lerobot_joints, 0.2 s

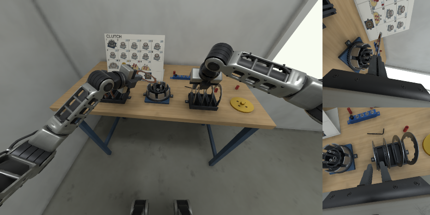R joints 75 41 -73 103 53 -86 64, 546 -177 999, 51 -5 -86, -10 -100 0, 22. L joints 37 31 -35 105 33 -51 87, 596 111 1018, 80 -43 -41, 19 -46 87, 2. Torso joints 437. Base. Head 0 47. Camera 120 0 1310, 68 0 -73, 0 -100 0
{"right_j1.pos": 75.1, "right_j2.pos": 40.9, "right_j3.pos": -73.1, "right_j4.pos": 103.1, "right_j5.pos": 53.0, "right_j6.pos": -86.0, "right_j7.pos": 64.1, "right_grip.pos": 20, "left_j1.pos": 37.0, "left_j2.pos": 31.2, "left_j3.pos": -34.6, "left_j4.pos": 104.8, "left_j5.pos": 33.3, "left_j6.pos": -51.0, "left_j7.pos": 87.2, "left_grip.pos": 2, "t1.pos": 437.4, "forward.pos": 0.0, "left.pos": 0.0, "turn_left.pos": 0.0, "pan.pos": 0.1, "tilt.pos": 47.0}

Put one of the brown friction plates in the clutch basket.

{"right_j1.pos": 75.1, "right_j2.pos": 40.9, "right_j3.pos": -73.1, "right_j4.pos": 103.2, "right_j5.pos": 53.0, "right_j6.pos": -85.9, "right_j7.pos": 64.1, "right_grip.pos": 20, "left_j1.pos": 29.9, "left_j2.pos": 22.4, "left_j3.pos": -31.3, "left_j4.pos": 102.7, "left_j5.pos": 24.3, "left_j6.pos": -43.8, "left_j7.pos": 96.0, "left_grip.pos": 0, "t1.pos": 437.4, "forward.pos": 0.0, "left.pos": 0.0, "turn_left.pos": 0.0, "pan.pos": 0.1, "tilt.pos": 47.0}
